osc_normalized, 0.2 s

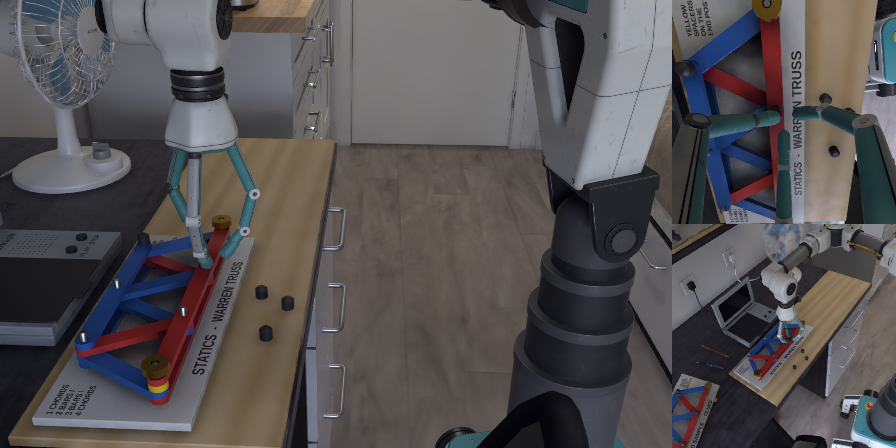R 502 -36 80, 1 0 -100, -69 73 -1, 18, tips 0 -12 196, 16 9 199, -15 9 199. Base. Camera 494 778 513, -16 -88 -44, -98 18 0

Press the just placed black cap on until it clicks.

[0.000, 0.000, 0.000, 0.000, 0.000, 0.000, 0.70, 0.000, -0.020, 0.008, 0.000, 0.000, 0.000, 0.000, 0.000, 0.000, 0.000, 0.000, 0.000]
